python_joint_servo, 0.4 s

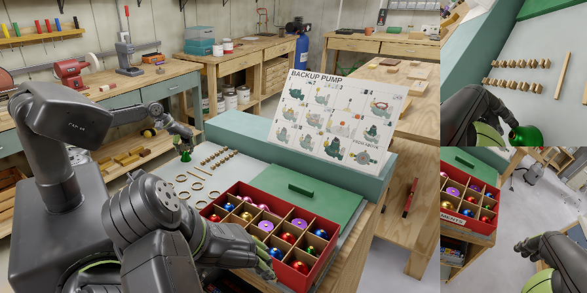R joints 144 78 -72 142 -59 108 -110, 217 -258 1125, 0 0 -100, 100 0 0, 96, tips 15 -12 123, 21 106 124, 4 106 125, -13 107 122, -28 104 102. L joints 86 89 -85 90 104 -56 -23, 453 498 910, 0 -1 -100, -94 35 0, 13, tips 15 -27 124, 15 -66 125, 6 -44 73, -10 -40 65, -21 -39 59. Torso joints 344. Base. Camera 72 -526 1531, 41 77 -48, 87 -49 -3
right.servo_j([2.521, 1.364, -1.251, 2.482, -1.023, 1.883, -1.926])
right.gripper.move(0.096)
right.move_thumb(0.015, -0.012, 0.123)
right.move_index(0.021, 0.106, 0.124)
right.move_middle(0.004, 0.106, 0.125)
right.move_ring(-0.013, 0.107, 0.122)
right.move_little(-0.028, 0.104, 0.102)
left.servo_j([1.504, 1.546, -1.490, 1.570, 1.816, -0.980, -0.409])
left.gripper.move(0.013)
left.move_thumb(0.015, -0.027, 0.124)
left.move_index(0.015, -0.066, 0.125)
left.move_middle(0.006, -0.044, 0.073)
left.move_ring(-0.010, -0.040, 0.065)
left.move_little(-0.021, -0.039, 0.059)
torso.move(0.344)
base.move(0.000, 0.000, 0.000)

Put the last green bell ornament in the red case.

left.servo_j([1.572, 1.532, -1.398, 1.566, 1.789, -1.134, -0.356])
left.gripper.move(0.000)
left.move_thumb(0.015, -0.035, 0.122)
left.move_index(0.015, -0.058, 0.123)
left.move_middle(0.006, -0.044, 0.069)
left.move_ring(-0.010, -0.040, 0.060)
left.move_little(-0.020, -0.039, 0.055)
